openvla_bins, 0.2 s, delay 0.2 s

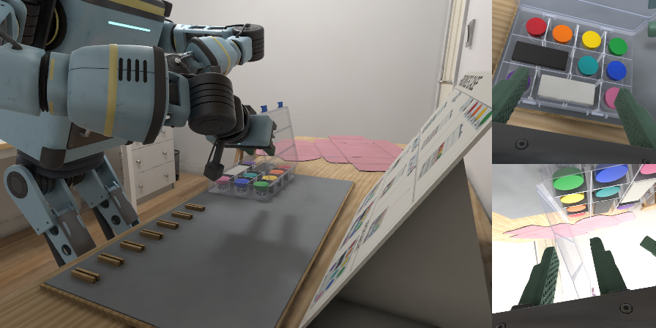R 28 -29 679, 38 27 88, -91 -6 41, 34. L -44 -65 809, 65 75 -11, -43 24 -87, 90. Base. Camera 265, 0 -97 -26

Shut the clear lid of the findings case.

123 137 132 120 123 110 131 128 128 128 128 128 128 209 128 128 128
